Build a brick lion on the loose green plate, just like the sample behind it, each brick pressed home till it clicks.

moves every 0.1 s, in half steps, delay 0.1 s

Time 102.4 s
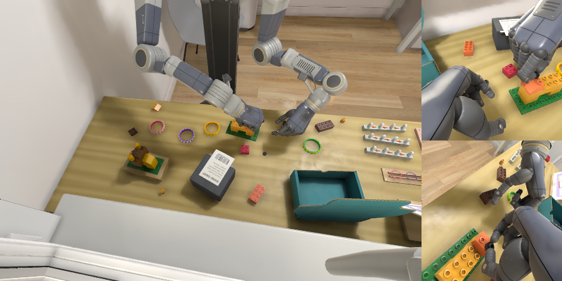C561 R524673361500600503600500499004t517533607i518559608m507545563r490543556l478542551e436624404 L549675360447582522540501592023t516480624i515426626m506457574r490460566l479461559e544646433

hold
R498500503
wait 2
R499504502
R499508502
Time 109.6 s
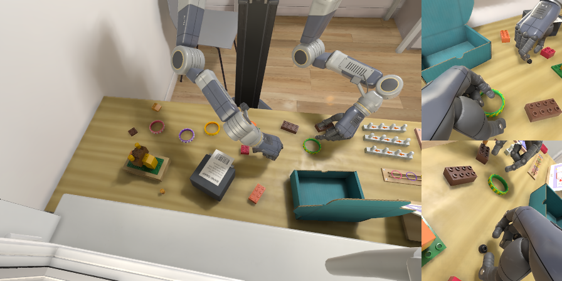C561 R537686338500600500600500499014t517526606i517568608m506543574r490541566l478539560e470625399 L588675353447582522540501592023t516480624i515426626m506457574r490460566l479461559e583646426

R499520502
R499510502
hold
hold
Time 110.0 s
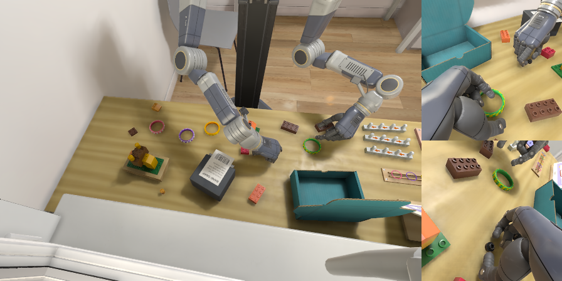C561 R538690338500600500600500499014t517526606i517568608m506543574r490541566l478539560e471625399 L588675353447582522540501592023t516480624i515426626m506457574r490460566l479461559e583646426

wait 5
Rt500505500i500495500
hold
Ri501495500
Ri501495500
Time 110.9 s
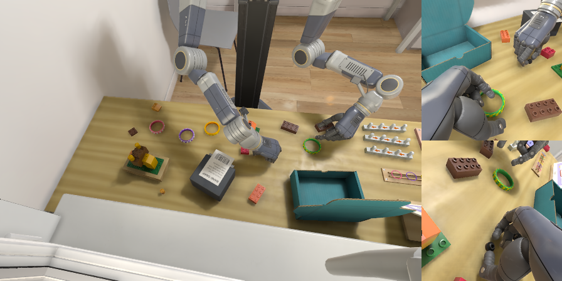C561 R537690338500600500600500499009t517530606i517564608m506543574r490541566l478539560e471625399 L588675353447582522540501592023t516480624i515426626m506457574r490460566l479461559e583646426

Rt500501500i501495500
Rt500502500i500495500
Rt500503500i500495500
Rt500502500i500497500
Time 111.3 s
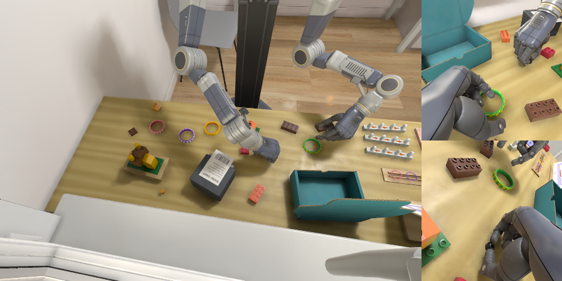C561 R538690338500600500600500499003t517532607i518558609m506543574r490541566l478539560e471625399 L588675353447582522540501592023t516480624i515426626m506457574r490460566l479461559e583646426

Rt500501498i500498498m500500499
R499500502t501504497i501496496m500500497r500500497l501500498
Rt501506496i501494496
Rm500500497r500500497l501500497
